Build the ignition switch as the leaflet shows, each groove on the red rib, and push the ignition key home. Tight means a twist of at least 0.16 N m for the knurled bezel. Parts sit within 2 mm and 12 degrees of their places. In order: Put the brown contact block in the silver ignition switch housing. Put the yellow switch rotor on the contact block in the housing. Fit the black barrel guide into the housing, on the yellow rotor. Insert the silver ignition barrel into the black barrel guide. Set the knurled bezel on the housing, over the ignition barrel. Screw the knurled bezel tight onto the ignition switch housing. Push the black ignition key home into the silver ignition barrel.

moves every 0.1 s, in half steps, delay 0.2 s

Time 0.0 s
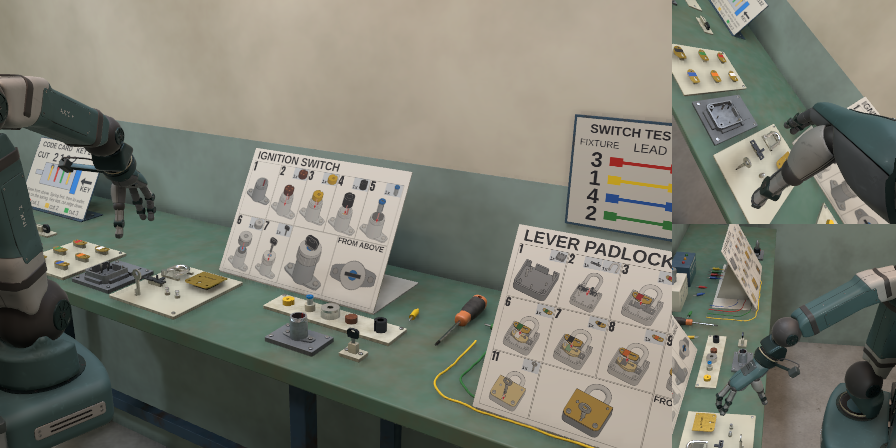C519 R393620610499600500522500598096t515488623i521606624m504606625e374541499

hold
R500496500
R500488500e500488500
R500478500e500476500
R500466500e500464500
R500458500e500460500
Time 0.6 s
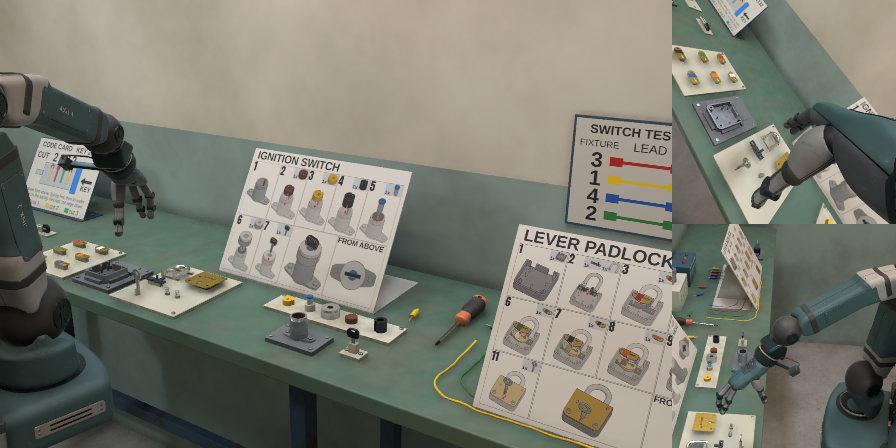C519 R393617610499600500522500598096t515488623i521606624m504606625e374538499

R500446500e499456498
R500444500e499456496
R500450500e499456498
R500456500e500456500
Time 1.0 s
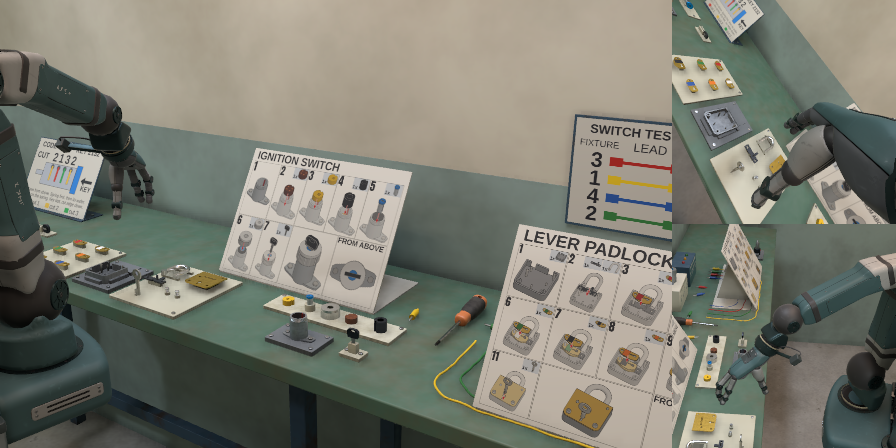C519 R393607610499600500522500598096t515488623i521606624m504606625e373530498

R500458500e500456500
R500458500e500456500
R500458500e500456500
R500456500e500456500
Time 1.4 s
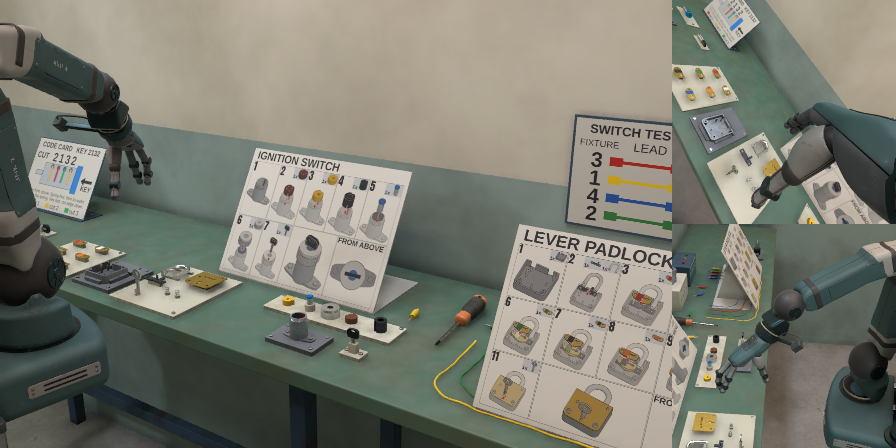C519 R393599610499600500522500598096t515488623i521606624m504606625e373523498

R500458500e500456500
R500458500e500456500
R500458500e500456500
R500456500e500456500
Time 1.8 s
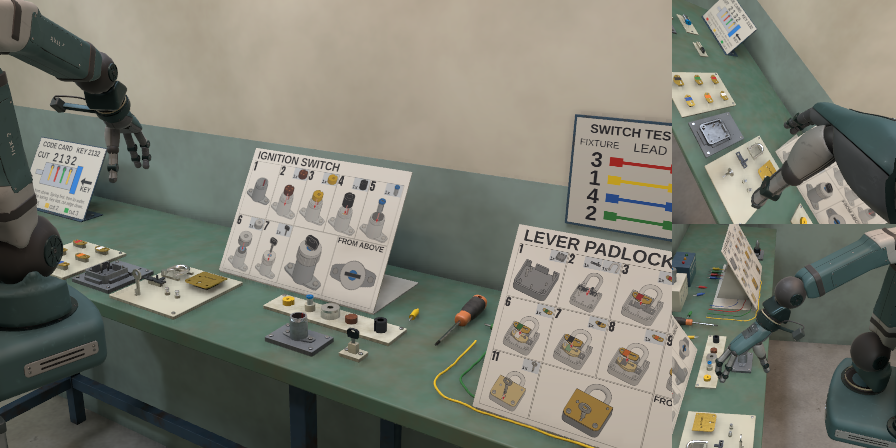C519 R393590610499600500522500598096t515488623i521606624m504606625e373514498

R501458498e500456500
R501454498e500456500
R500456500e500456500
R500456500e500456500
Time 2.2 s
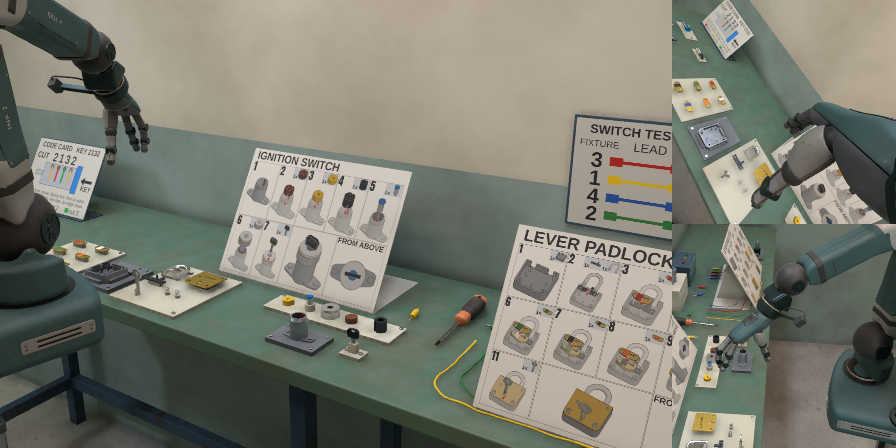C519 R393581610499600500522500598096t515488623i521606624m504606625e373505498

R500458500e499456502
R500462500e501456502
R500474500e501460504
R500486500e501474504
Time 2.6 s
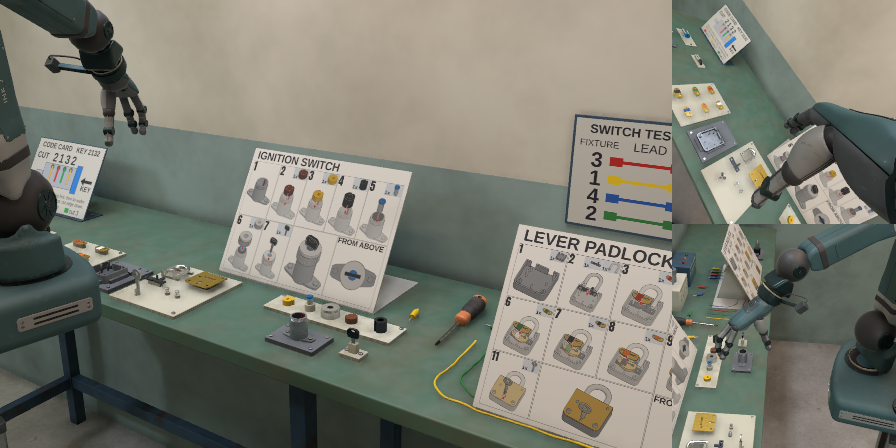C519 R393571610499600500522500598096t515488623i521606624m504606625e373494498

hold
hold
hold
hold
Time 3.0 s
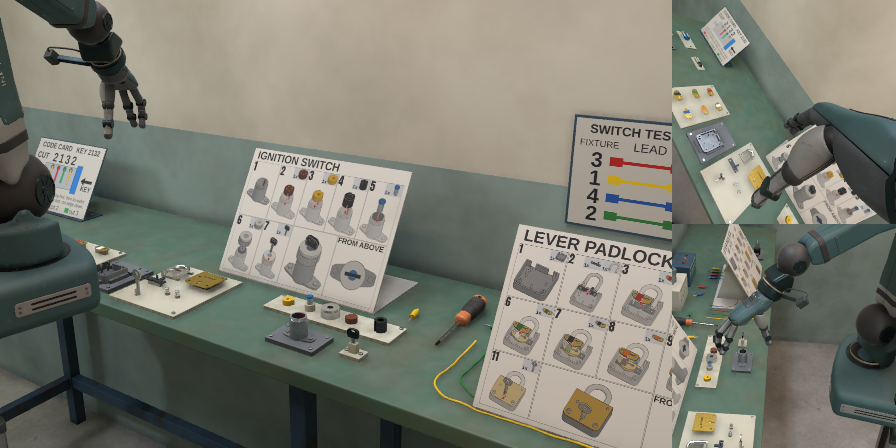C519 R393570610499600500522500598096t515488623i521606624m504606625e374490499

hold
Ri499500500m500493500
Ri497500500m500467494
Ri495500500m501444473
Ri495500500m502449457
Rm502472460
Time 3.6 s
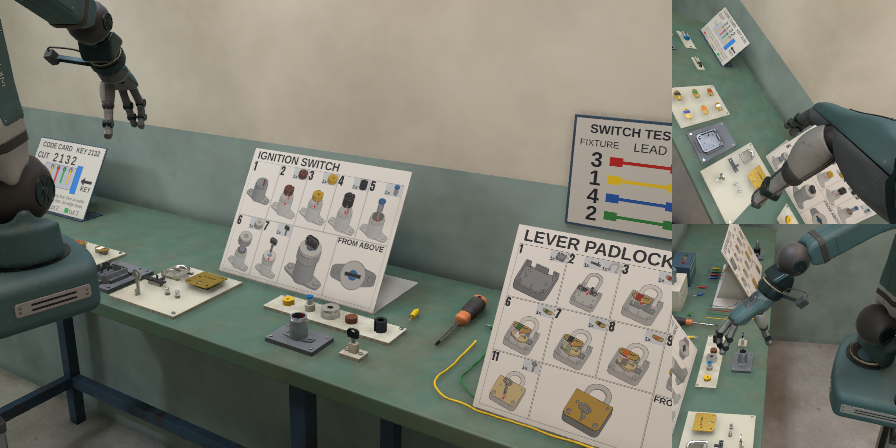C519 R393570610499600500522500598092t515488623i519606624m504584623e374490499

Rm501491477
hold
Rm500499495
Rm500500496
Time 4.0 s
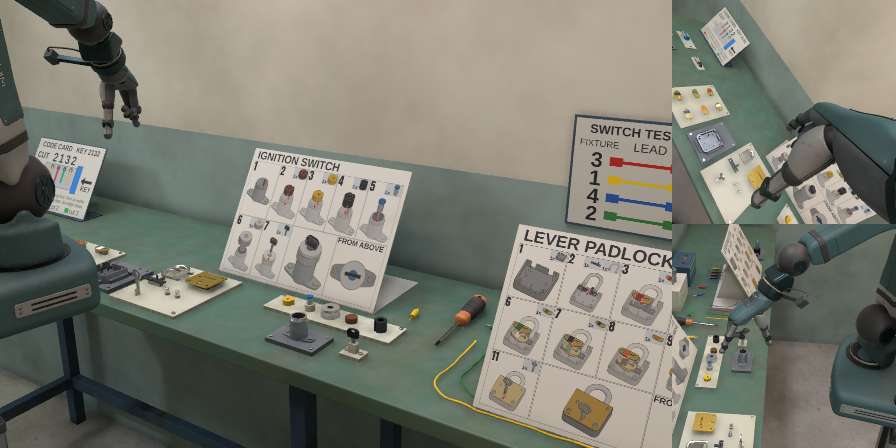C519 R393570610499600500522500598072t515488623i515605624m506544579e374490499

hold
Rt500501501i500498501
R505500518t500512502i500483502
R513502548
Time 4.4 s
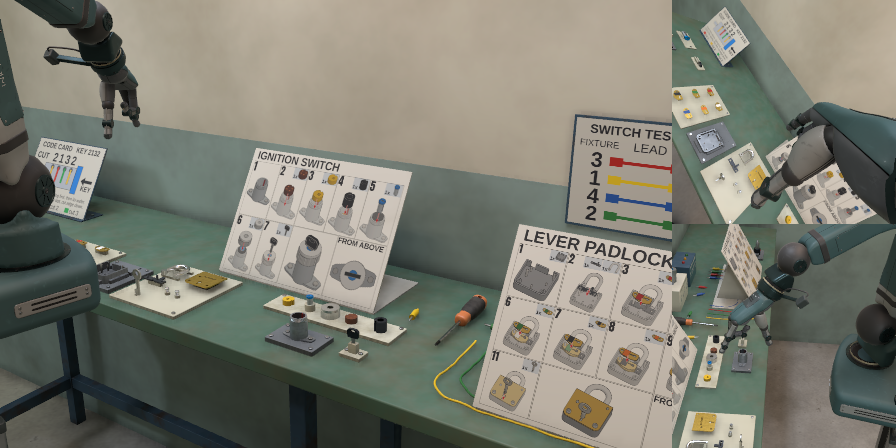C519 R393570610499600500522500598072t515488623i515605624m506543574e374490499

R541518546499504498500t500513501i500487500
R578542511498508491500t500508500i500491499
R602556468497512489500i500489500
R606562440498514487500t500503498i500488500
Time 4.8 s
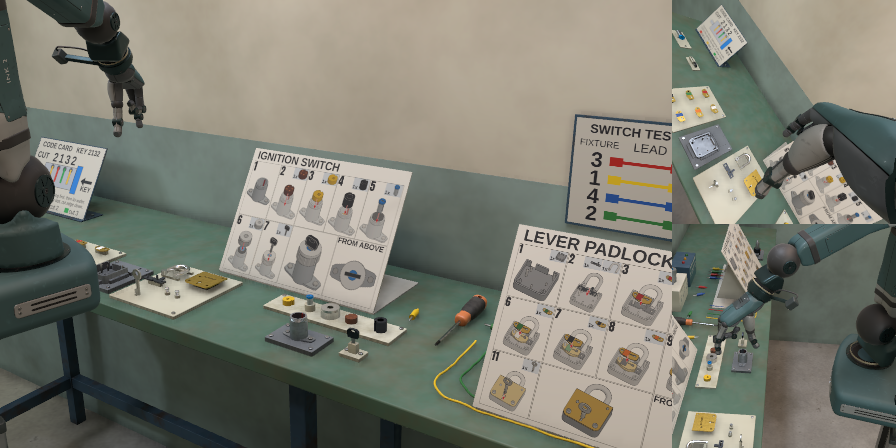C519 R399572617500600499524501597049t515502627i515588626m506543574e375489509

R605564429498516487500t500508499i500495500
R600568423496514486500t500510500i500496500
R604570431494514486500t500511500
R612572446494514486500t500503500i500494499
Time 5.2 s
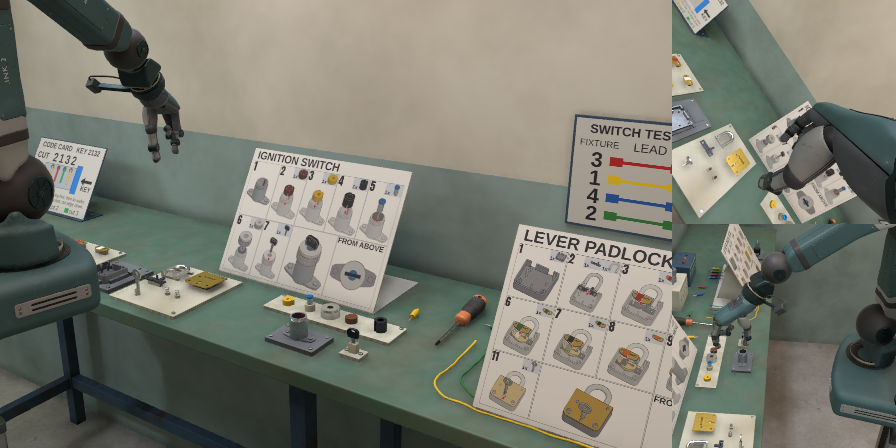C519 R417583608508600497532500595038t515507624i515577625m506543574e375489510

R619572458494512484500t501514498i502483496m500500497
R620574461493510483500t500504500i500501500m500501500
R619574458493508483500t500510499i500494500m500500499
R619574458493508483500t499497501i498509502m500500502
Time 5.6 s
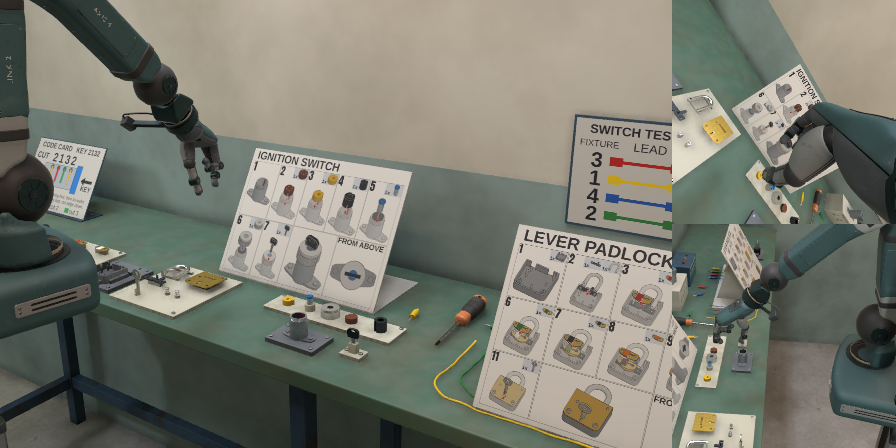C519 R441599597518598492541500591020t516520624i516566623m506543573e384489523

R618576460493506483500i499505501
R616578460493506483500
R614578461493504483500
R612578460491502481500
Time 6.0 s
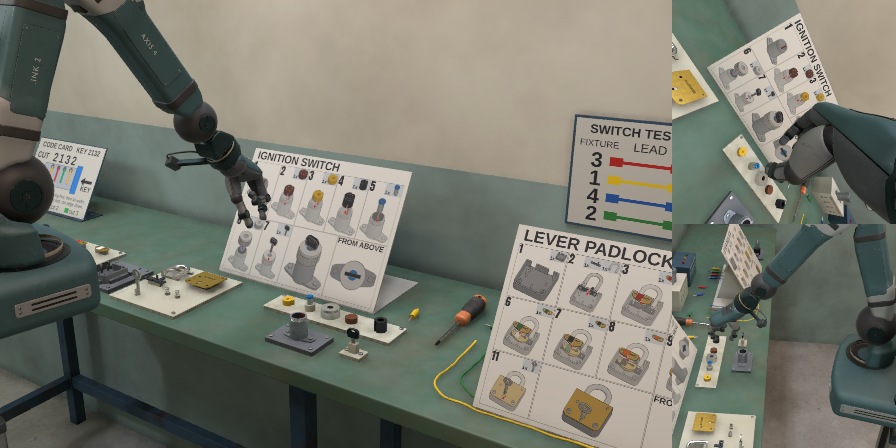C519 R464615590527595486546500589024t515520625i515573626m506543574e402495536

R611580462491500481500
R607584463491498481500
R593578467491498483500
R577568473493498483500
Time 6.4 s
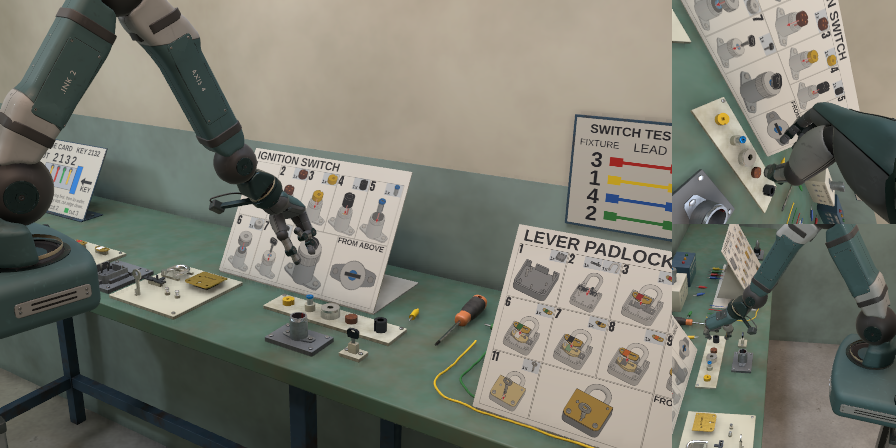C519 R487631583538590480547500588025t515519625i515574626m506543574e422507543

R556554481496498486500
R539544487497498491500
R526534491
R514528494499500496500
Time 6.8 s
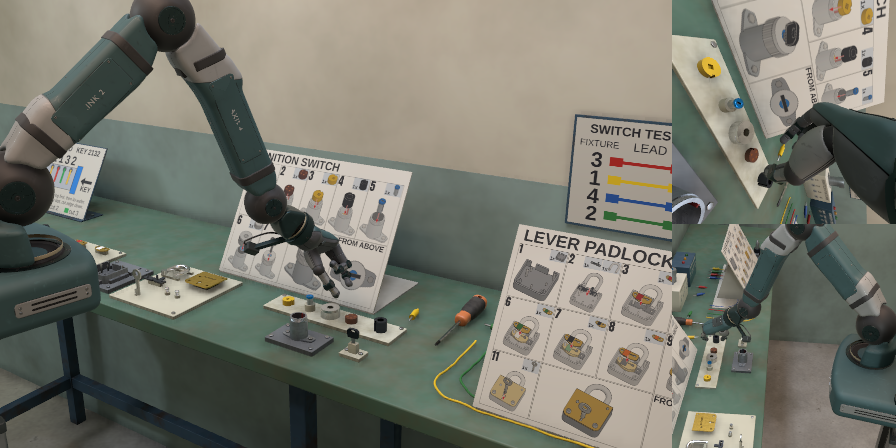C519 R501643578546586476546500589025t515519625i515574626m506543574e432516545

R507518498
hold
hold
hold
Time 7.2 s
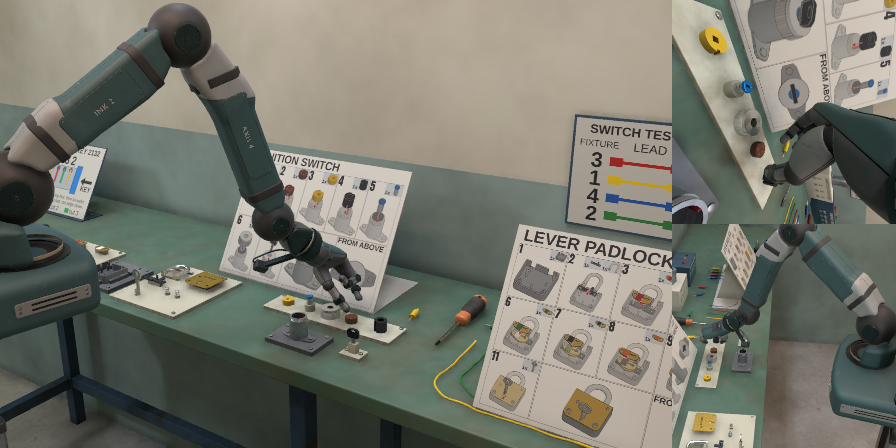C519 R504649577548584476546500589025t515519625i515574626m506543574e437522546

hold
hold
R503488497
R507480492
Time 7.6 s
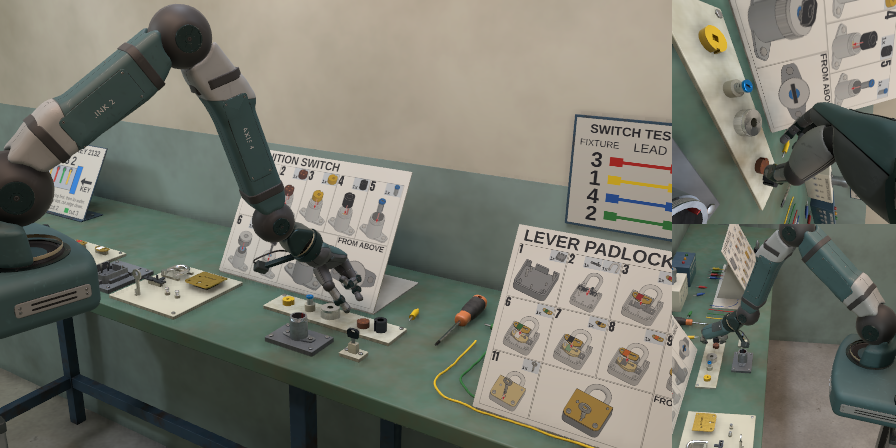C519 R505649577549584476546500589025t515519625i515574626m506543574e437522546

R516490482498504499500
R524508476500506500500
R523522480500506500500
R515526486
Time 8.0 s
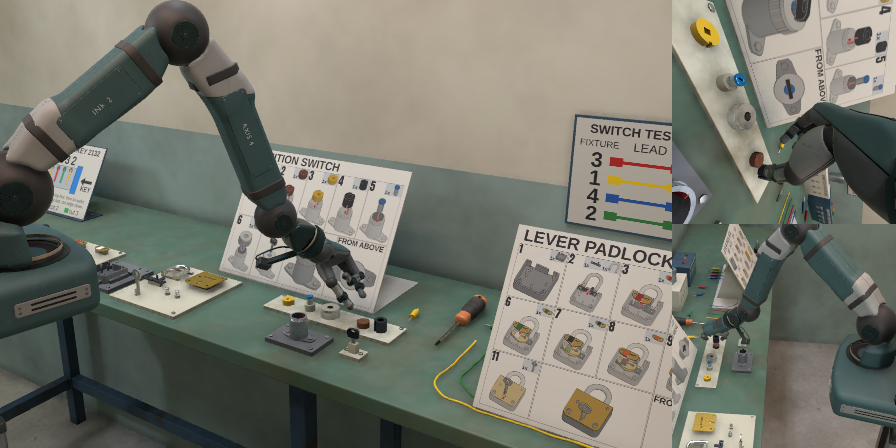C519 R507647575548584474547500588025t515519625i515574626m506543574e437521545

R507524492
R503520497
R501512498500500500500
R500504500
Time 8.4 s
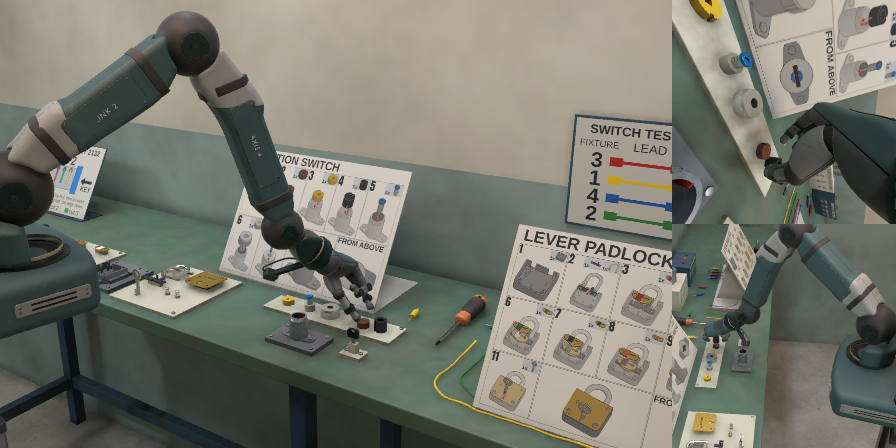C519 R509652572548584473549500587025t515519625i515574626m506543574e440525544

hold
hold
R500508500t500503500i500498500
R500514500t501509499i501492499m500500499
R500518500t500503500i500498500m501500500
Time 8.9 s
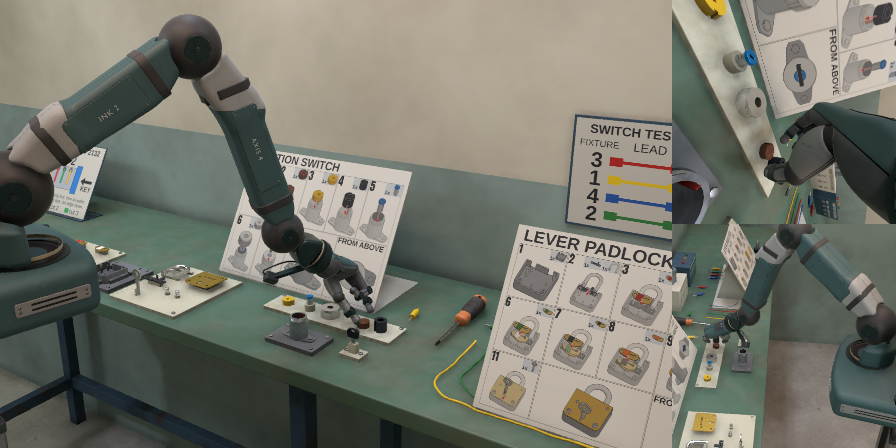C519 R509653572548584473549500587025t515519625i515574626m506543574e441526545

R500516500t501509498i501491498m500500499
R500510500t500499500i500501500m500500501
Rt500498500
Ri499504501
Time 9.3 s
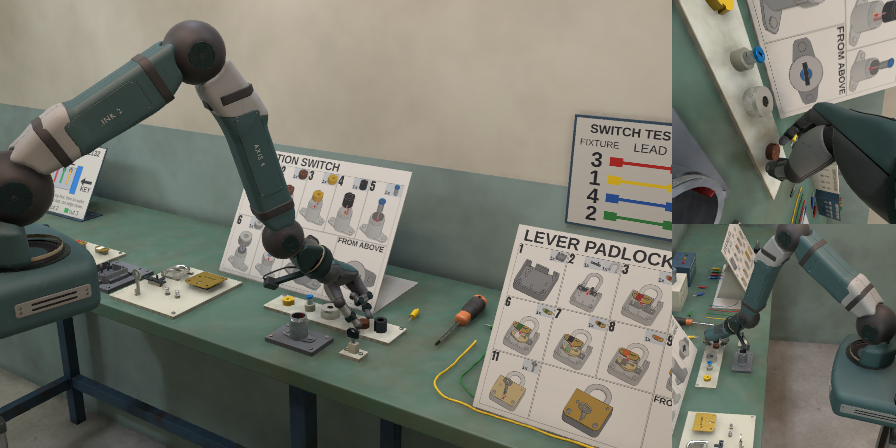C519 R509656572548584473549500587014t516526624i516567625m506543574e443529545

R498500499
Rt500504500i500496500
Ri500494500
Rt500505500
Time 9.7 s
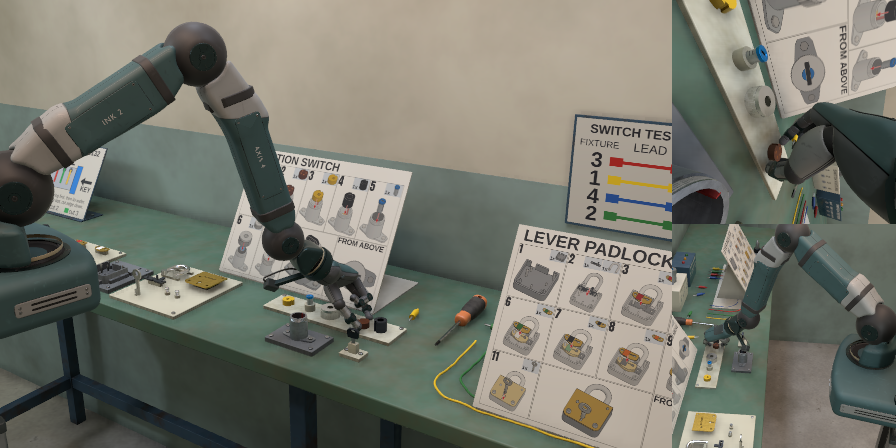C519 R509656572548584473549500587019t515523624i515571626m506543575e443529545

Rt500504500i500495500
Ri500494500
Rt500501500i500497499m500500499
R500500500503504505500t500503499i500496498m500500497
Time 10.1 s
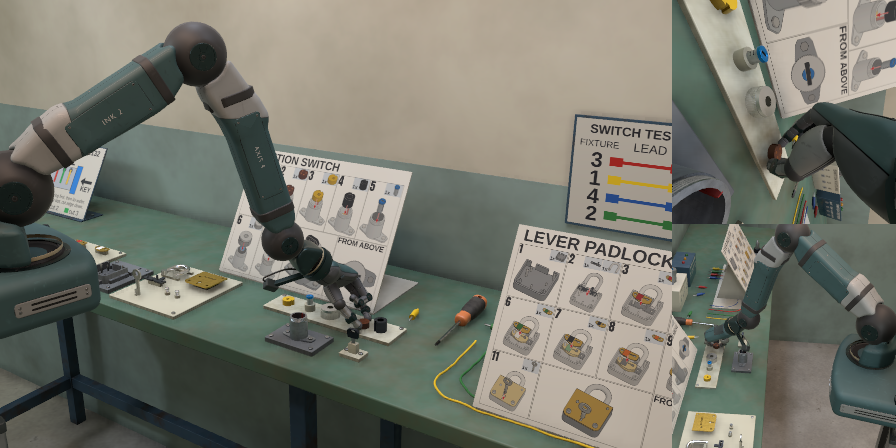C519 R509656572548584473549500587012t515528624i515566626m506543575e443529546

R502498501515522521500t500506499i501494499
R503496503526542537500m500500497
R503496503534554541500m500500497
R501498502535558536500
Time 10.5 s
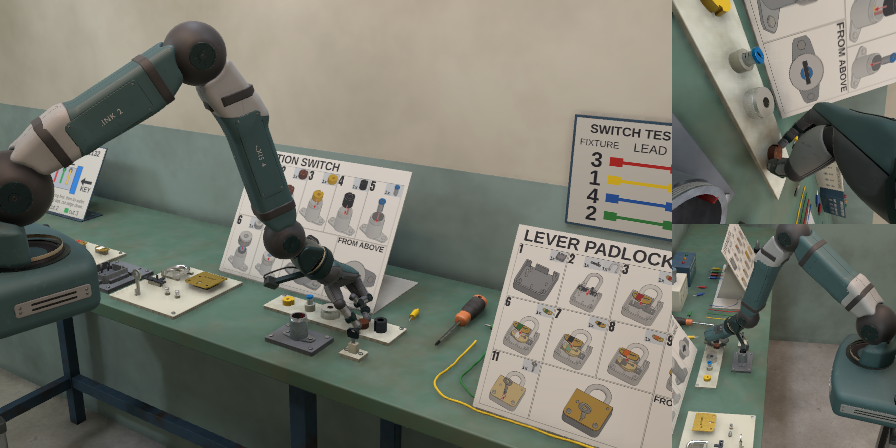C519 R509656572537589474557500582011t515528624i515564626m506543572e442527545

R499498502537558530500
R499498502537558524500
R496500501538556520500i500495498m500500498
R496502501535552515500
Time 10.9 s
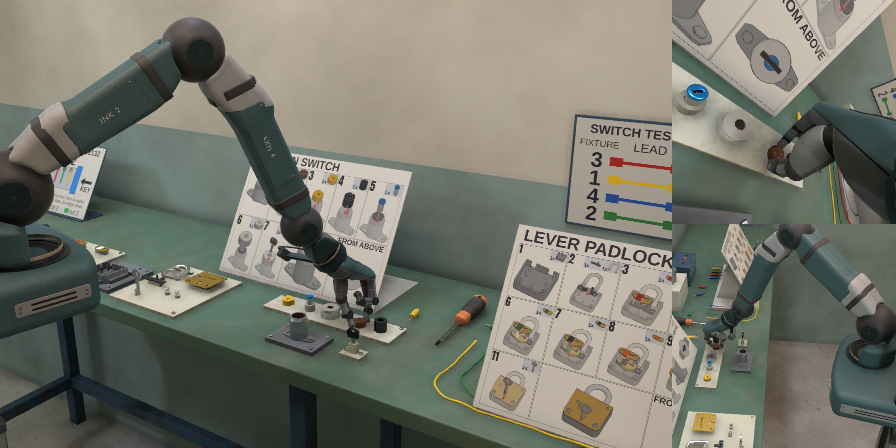C519 R508656573509599488582500557011t514528625i515564626m506544570e442527543

R496502499522534509500
R498500499510514503500
R500500500
hold
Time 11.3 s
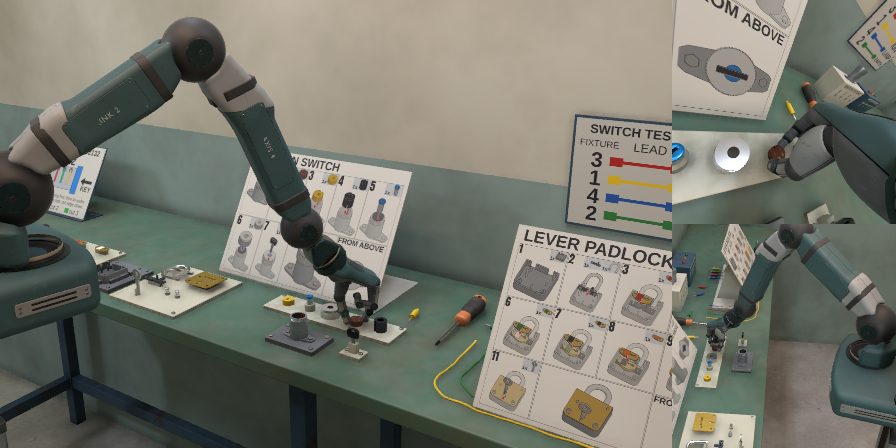C519 R507656574497600509597500526011t514528625i515564626m507544568e443527542

Rt501504499i500496499
Rt500501500i500499500
Rt500499500i500501500
Rt500497500i500503500
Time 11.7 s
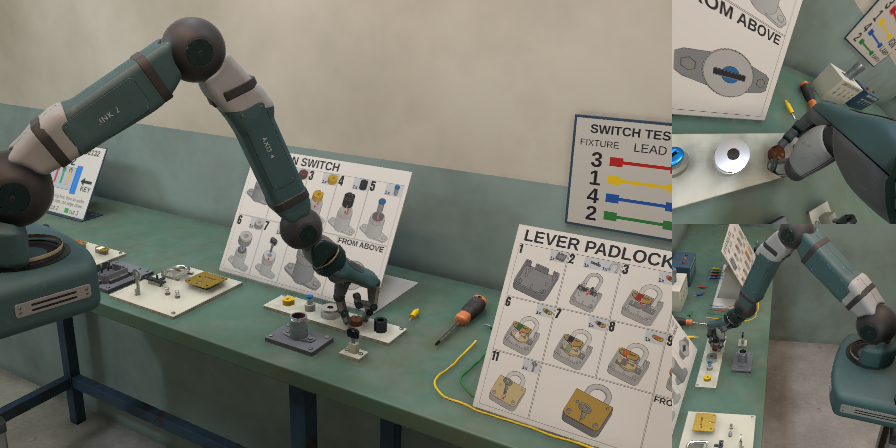C519 R507656574497599510597500524011t515528625i515564626m507544568e443527542

Rt500495500i500505500
Rt500494500i500507500m500500502
Rt501497500i500505500m500501503
Rt501500500i500502500m500501504
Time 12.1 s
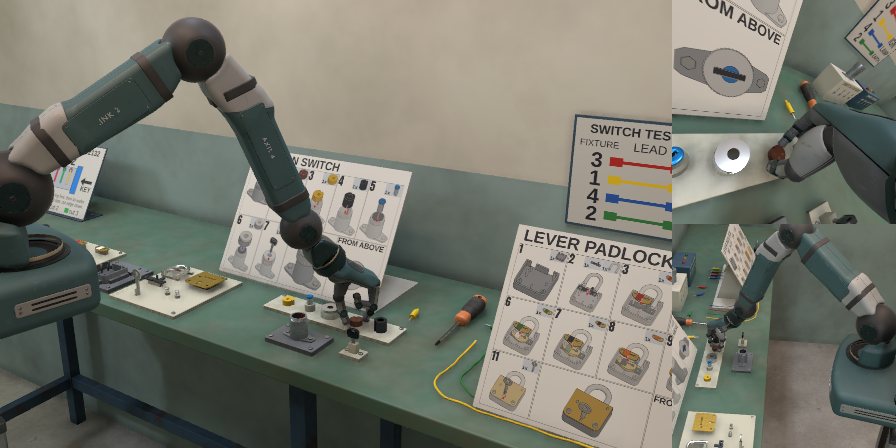C519 R507656574497599510597500525015t514525625i515566626m507544568e443527542

R500500500498496499500m500500502
R499500504485478495500m500500502
R498500506472456489500m500500502
R498500508465444483500
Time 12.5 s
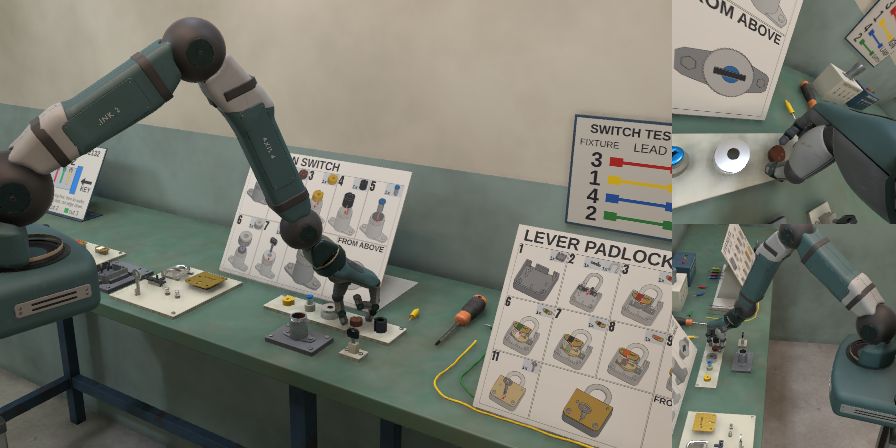C519 R507656574497599510597500525020t515522625i515571626m507544571e443527542

R496500507465442479500m500500502
R494500507466444475500
R493500504468448474500
R495502503479466481500
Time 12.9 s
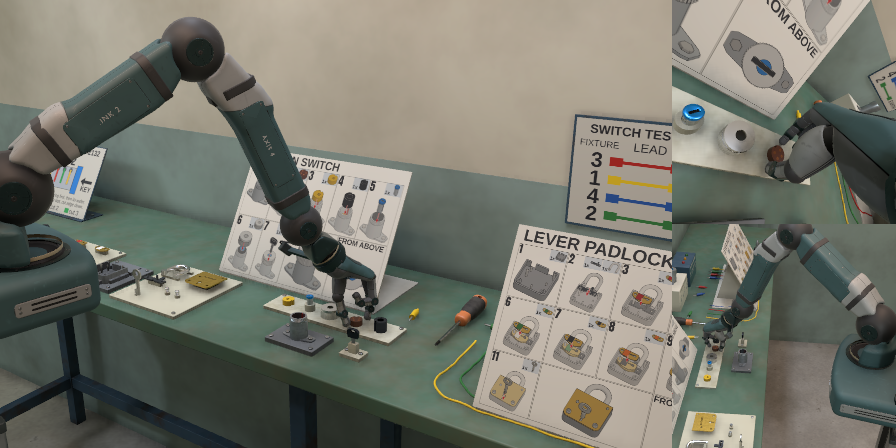C519 R507656575509599488582500557020t515523625i515571626m507544573e442527544

R498502501
R499500502498498499500
hold
hold
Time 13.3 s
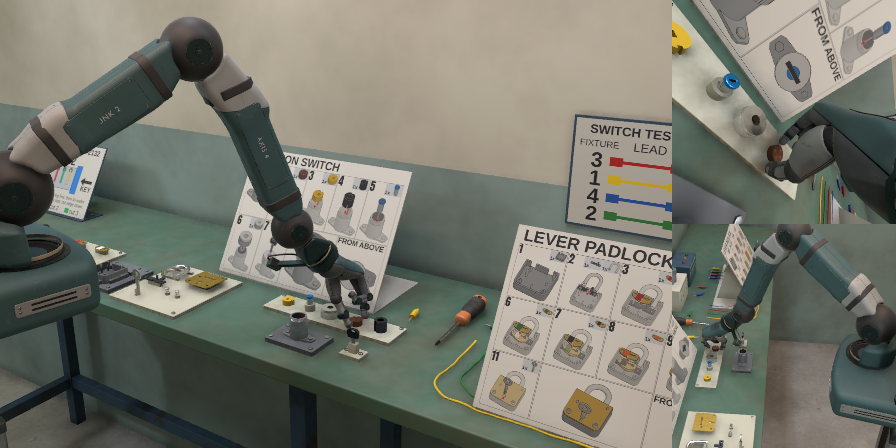C519 R507656575526594478565500576020t515523625i515571626m507544574e441527545

Rt500506500i500494500
hold
Rt500506500i500493500
Rt500505500i500493500
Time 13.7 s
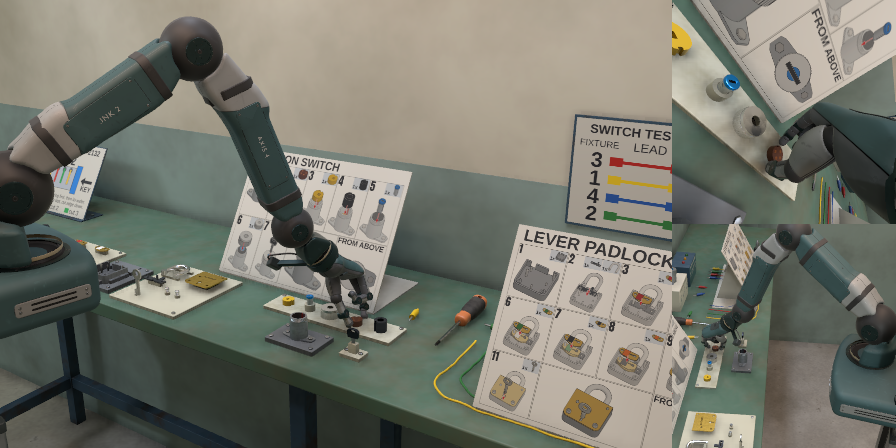C519 R507656575525594478565500576016t515525625i515568626m507544574e441527546

Rt500502499i500497499
Rt500504498i501495498m500500498
R501500498502504501500m500500497
R503500497513522512500t500507499i501494499
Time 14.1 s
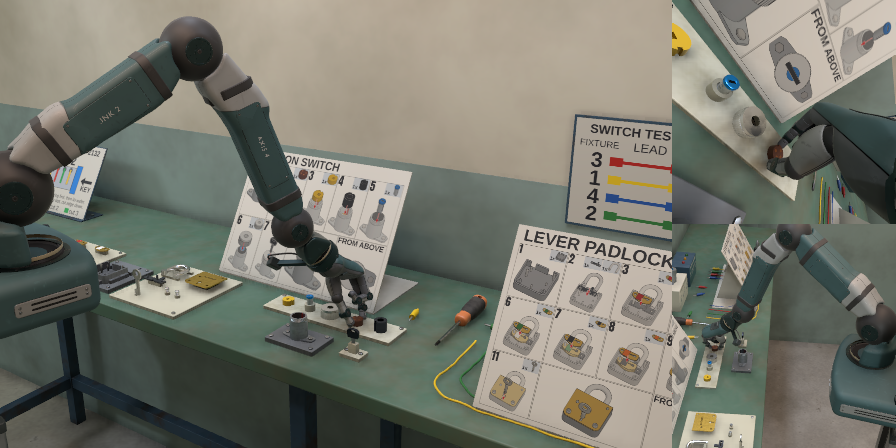C519 R507656575525594478565500576011t515528624i515564626m507544574e441527546

R504500495525542522500m500500497
R506498493532552526500
R504498493533554522500t501506499m500500497
R502500492534556519500
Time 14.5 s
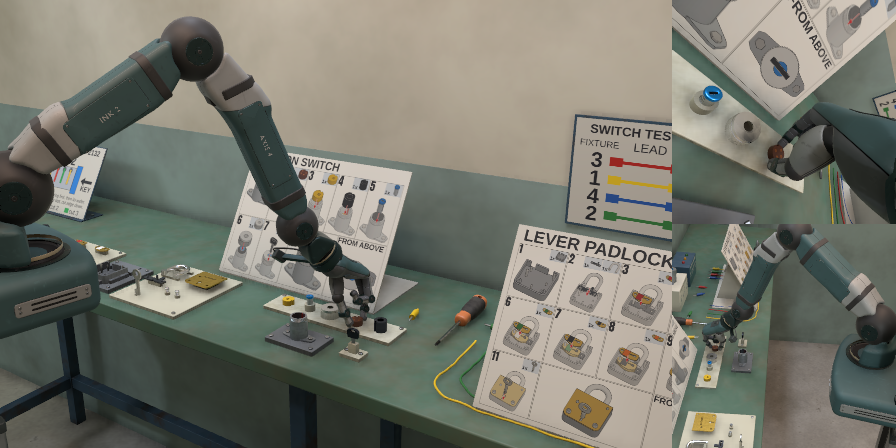C519 R507656574509599488582500558011t514529625i515564626m507544570e442527544

R500502492533552514500
R502502494522534509500
hold
hold
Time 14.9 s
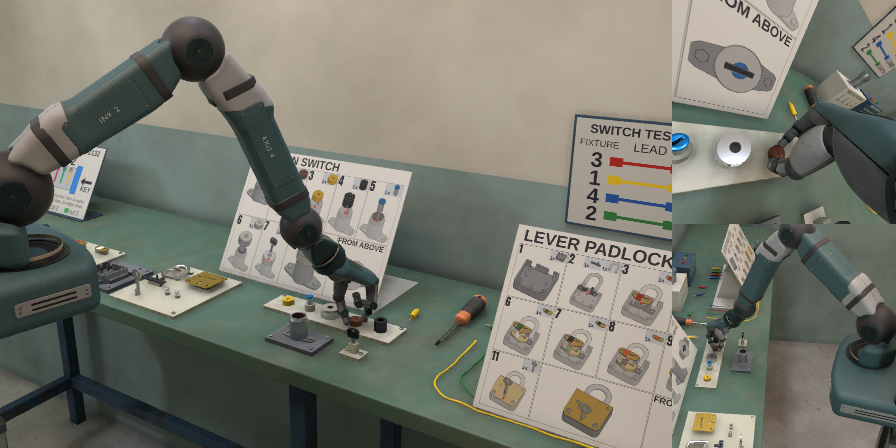C519 R507656574498600508596500527010t515529625i515564626m507544568e443527542

hold
Rt501503499i500497499
Rt499500500i500500501
Rt500498500i500502500
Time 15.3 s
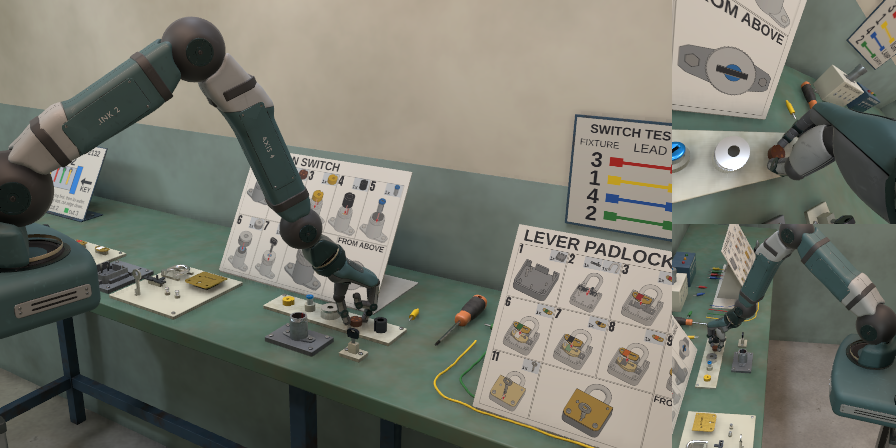C519 R507656574497600509596500527011t515529625i515564626m507544568e443527542

Rt500496500i500504500
Rt500493500i500507499m500500502
Rt500495500i500506499
Rt501498500i500503500
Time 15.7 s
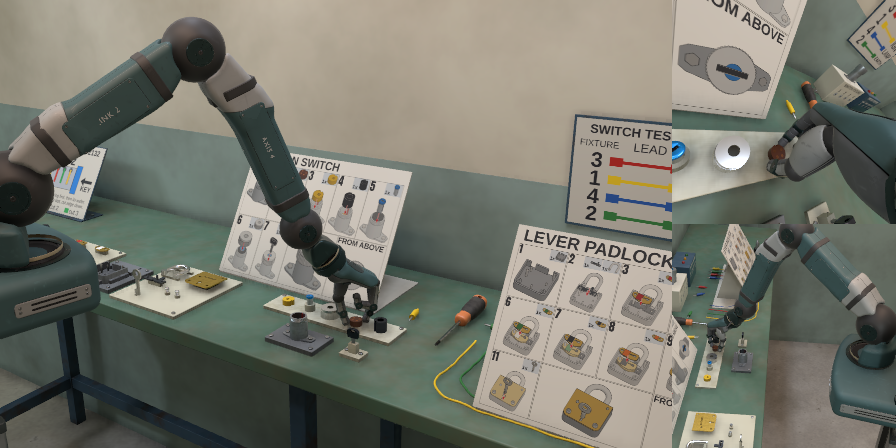C519 R507656574497600509596500527017t515524625i515568626m507544569e443527542

Rm499500504
R500500500494492498500i500499500
R499498504487478494500m500500502
R499498504485476493500m500500502
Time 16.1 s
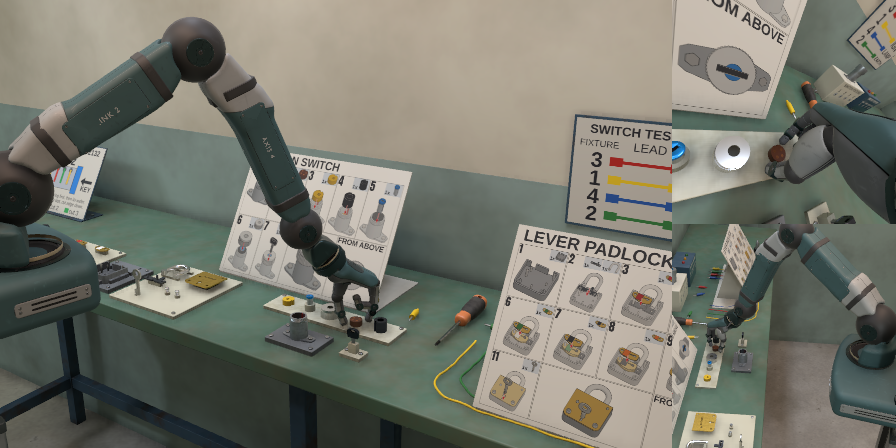C519 R507657574498600507596500528020t515522625i515572626m506544573e443527542

R499498502490486497500
hold
hold
Rt500506500i500495500
